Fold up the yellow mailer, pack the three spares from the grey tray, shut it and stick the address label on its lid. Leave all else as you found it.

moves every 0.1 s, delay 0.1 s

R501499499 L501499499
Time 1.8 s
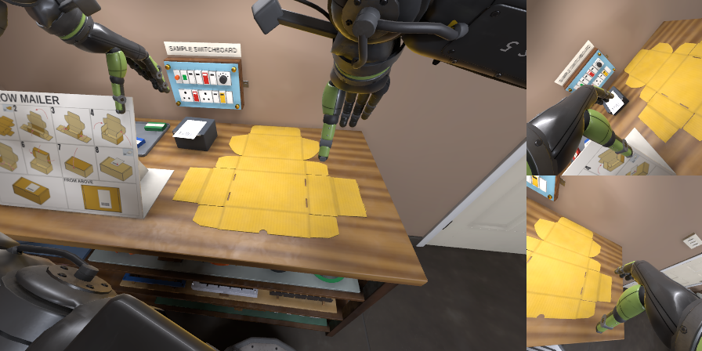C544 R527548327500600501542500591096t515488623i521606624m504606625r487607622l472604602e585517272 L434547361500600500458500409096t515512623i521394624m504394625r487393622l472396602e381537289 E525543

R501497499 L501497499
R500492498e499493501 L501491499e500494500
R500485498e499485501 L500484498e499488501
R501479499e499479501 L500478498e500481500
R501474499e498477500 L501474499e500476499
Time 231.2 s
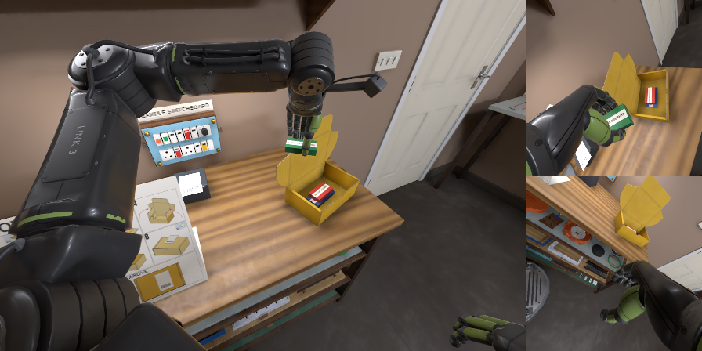C540 R587616263499600500468500595063t515508625i521586625m504586625r487586621l473588609e616557168 L524568359500600500479500402040t514481625i521427625m504426625r487426622l473431609e439524332 E531540

hold
hold
L504501502
hold
hold
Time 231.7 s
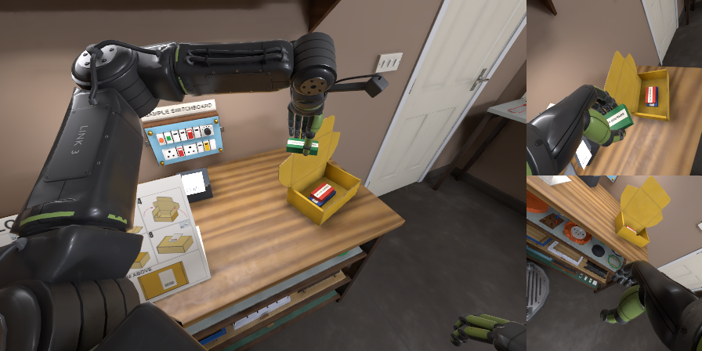C540 R589615264500600500468500595063t515508625i521586625m504586625r487586621l473588609e619557170 L525568360500600500479500402040t514481625i521427625m504426625r487426622l473431609e443524334 E531540

hold
hold
hold
L518499519500506500500
L539500539500513500500
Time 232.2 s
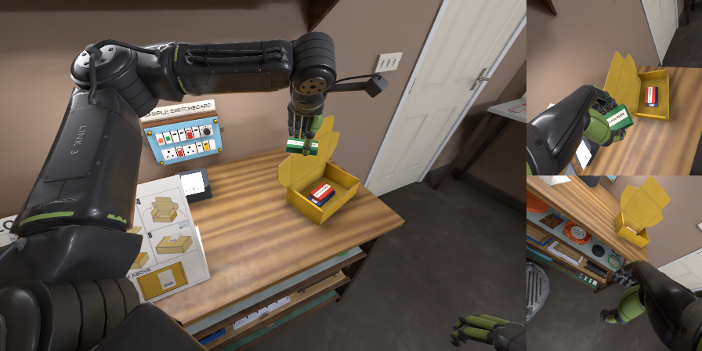C540 R589615264500600500468500595063t515508625i521586625m504586625r487586621l473588609e619557170 L526568360500600500477500403040t514481625i521427625m504426625r487426622l473431609e442524334 E531540

L547505546500515500500e541510506
L545510544500515500500e542513504
L537523537500515499500e537521505
L530538530501515499500e530529505
L520551521501515499500e519534506
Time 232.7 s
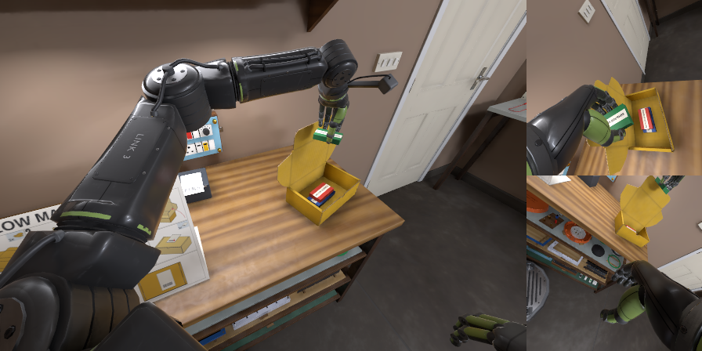C540 R589616264500600500468500595063t515508625i521586625m504586625r487586621l473588609e618557169 L548576383499600499452499413040t514481625i521427625m504426625r487426622l473431609e462531336 E531540

L512560514501515499500e510536506
L507563510501515499500e505538505
L505563506501514499500e504537503
L503552503501512499500
L500539501500509500500
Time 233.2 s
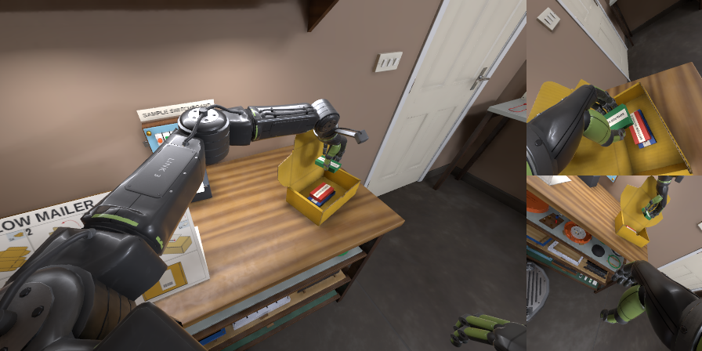C540 R589615264500600500468500595063t515508625i521586625m504586625r487586621l473588609e618557169 L555608389500600500430500429040t514481625i521427625m504426625r487426622l473431609e469549339 E531540

L499520500500505499500
hold
hold
hold
L499512500
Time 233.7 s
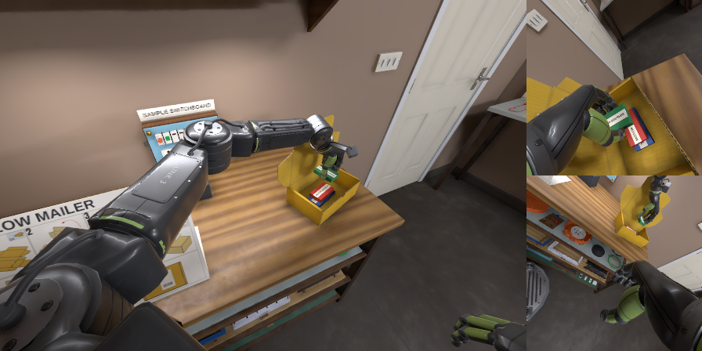C540 R589615264500600500468500595063t515508625i521586625m504586625r487586621l473588609e618557169 L555616389500600500425500433040t514481625i521427625m504426625r487426622l473431609e469556339 E531540

L499526501
L500531501
L500528502
L499525500
L498519499
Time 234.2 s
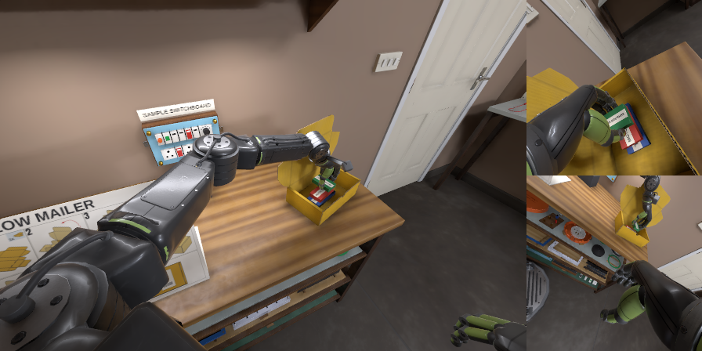C540 R589615264500600500468500595063t515508625i521586625m504586625r487586621l473588609e618557169 L555628390500600500425500433040t514481625i521427625m504426625r487426622l473431609e472563338 E531540

L498512499e506505499
L499507499
hold
L499500500
hold
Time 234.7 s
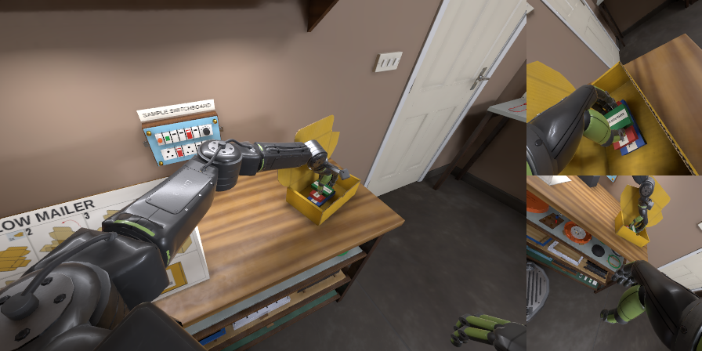C540 R589615264500600500468500595063t515508625i521586625m504586625r487586621l473588609e618557169 L555635390500600500425500433040t514481625i521427625m504426625r487426622l473431609e473566337 E531540

Lt502478495
Lt502483497i500509499m500505499r500502500
Lt500494499i500503499m500502499r500501500
L498499499t499501500i500499500m500499500r500499500l500499500
Lt499503500i500497500m500497500r500496500l500496500
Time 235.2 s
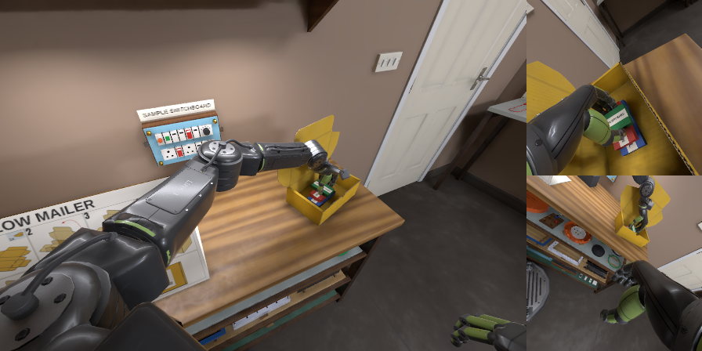C540 R589615264500600500468500595063t515508625i521586625m504586625r487586621l473588609e618557169 L555635390500600500425500433041t515482625i521426626m504426625r487426622l473431609e473567337 E531540

Lt499505500i500495500m500495500r500494500l500494500
Lt500509500i500490500m500490500r500492500l500487500
Lt501506500i500493500m500494500
Lt501503500
L499498499t501499500l500496500
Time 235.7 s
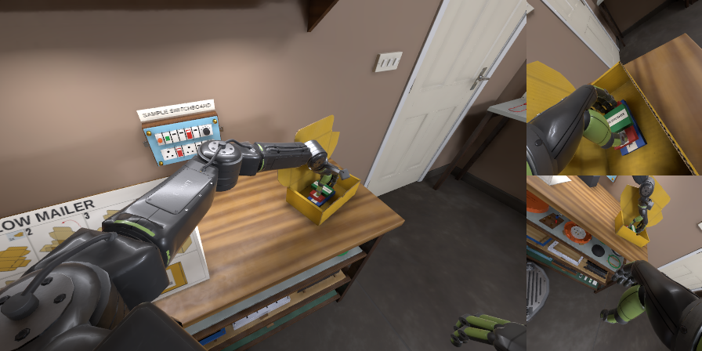C540 R589615264500600500468500595063t515508625i521586625m504586625r487586621l473588609e618557169 L555636390500600500425500433059t515490625i521417626m504417625r487417622l473418609e473567337 E531540

L499492499
L499485499
L498477500
L498473499
L498480499
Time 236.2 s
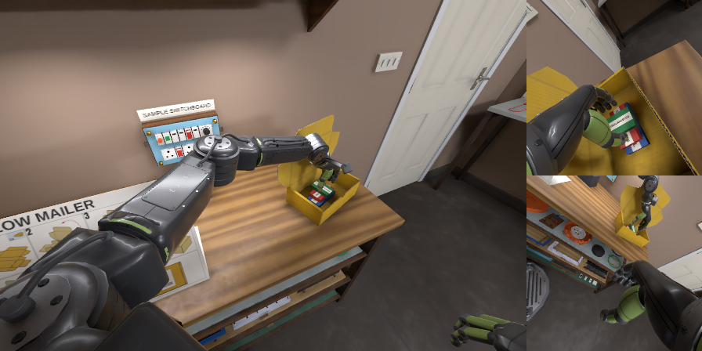C540 R589615264500600500468500595063t515508625i521586625m504586625r487586621l473588609e618557169 L555628390501600500425500433058t515489625i521417626m504417625r487416622l473415609e472564338 E531540

hold
hold
hold
L499482499t500489500i500512500m500512500r501512500l500512500
L498462499
Re500501502 L497447498499499498500t500489500i500512500m500513500r500513499l500510500e494473502
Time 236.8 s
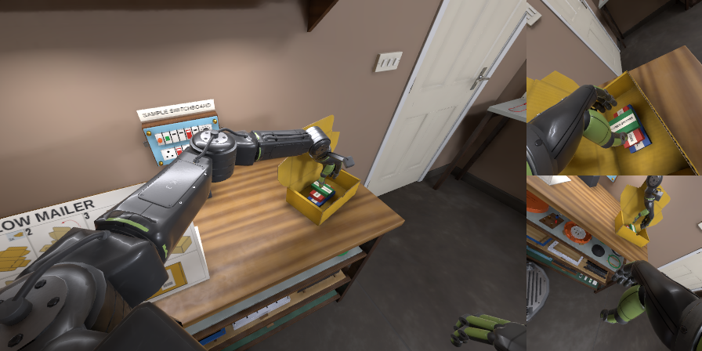C540 R589615264500600500468500595063t515508625i521586625m504586625r487586621l473588609e618557169 L555623390500600500425500433053t515487625i521419626m504420626r487419622l473417610e470560338 E531540

L496441495497498496500t500495500i500506500m500506500l500504500e492471502
L495438492496497495500t500496500i500504500r500503500l500503500e490472501
L494438488495497495500t500497499i500503499m500502499e489474500
L493441483495497496500i500501500m500500499e487474498
L491445477496497496500l500501500e485475498
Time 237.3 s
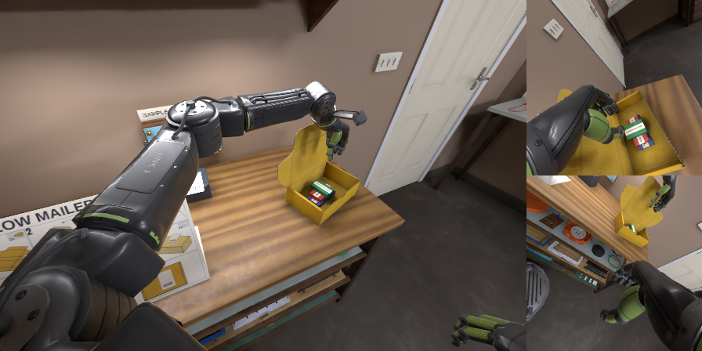C540 R589615264500600500468500595063t515508625i521586625m504586625r487586621l473588609e618557169 L554591387507600495428502430029t515476625i521432626m504432625r488431622l473429609e464545339 E531540

L487453466496497495500i500499500m500499500e475479498
L484465455496498495500e467483497
L481478447496498495500
L480489443496497496500
L480496442495497496500
